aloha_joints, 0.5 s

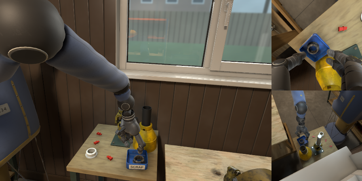R joints 120 17 -122 111 -50 9 47, 731 54 809, 16 17 -97, -71 70 0, 64, tips 0 -45 177, 15 41 178, -15 42 178. Torso joints 493. Base. Camera 768 -661 1340, -5 95 -31, 100 7 4
[2.091, 0.300, -2.135, 1.936, -0.866, 0.160, 0.828, 0.42, 0.000, -0.045, 0.177, 0.015, 0.041, 0.178, -0.015, 0.042, 0.178, 0.493, 0.000, 0.000, 0.000]

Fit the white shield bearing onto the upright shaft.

[2.120, 0.439, -2.097, 2.190, -0.765, 0.133, 0.653, 0.51, 0.000, -0.051, 0.177, 0.015, 0.049, 0.178, -0.015, 0.050, 0.178, 0.493, 0.000, 0.000, 0.000]
